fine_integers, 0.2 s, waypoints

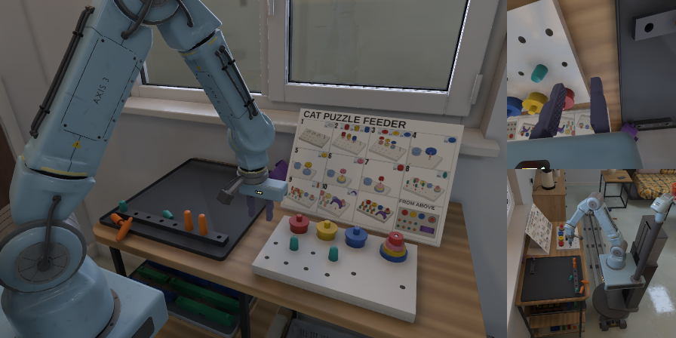R 421 -190 107, 1 0 -100, 1 100 0, 33. Base. Camera -156 -474 532, 81 39 -44, 42 -91 -3
42117,-18983,10733,147,31357,-47,3325,0,0,0

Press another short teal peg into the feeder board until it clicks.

41916,-13425,10984,136,31376,13,3325,3,-13,0
